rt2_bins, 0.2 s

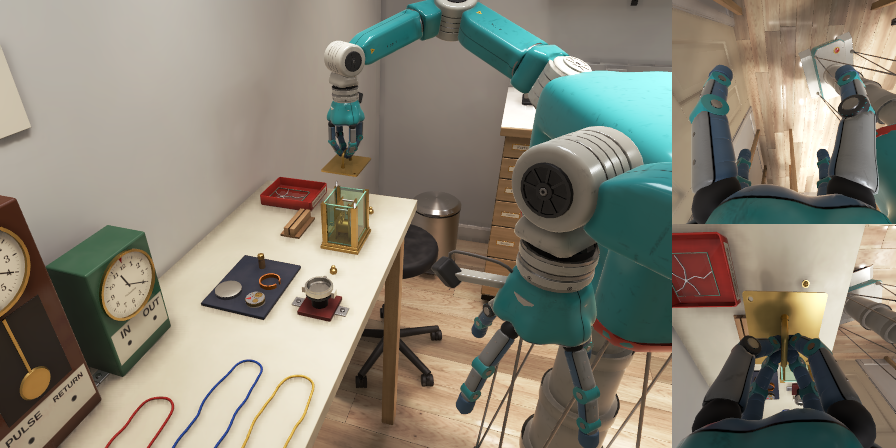R 469 -384 182, 0 0 -100, -41 91 0, 1, tips 0 -8 123, 7 0 124, 0 7 123, -7 0 122. L 299 340 234, 0 0 -100, 40 -91 0, 126, tips 0 73 123, 73 0 123, 0 -73 123, -73 0 123. Base. Camera 473 663 604, 2 -86 -51, -100 -1 -3

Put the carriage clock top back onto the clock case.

0 130 163 128 129 126 129 255 128 134 124 120 128 121 128 120 122 136 128 122 128 128 128 128 128 128 0 128 128 128 128 128 128 128 128 128 128 128 128 128 128 128
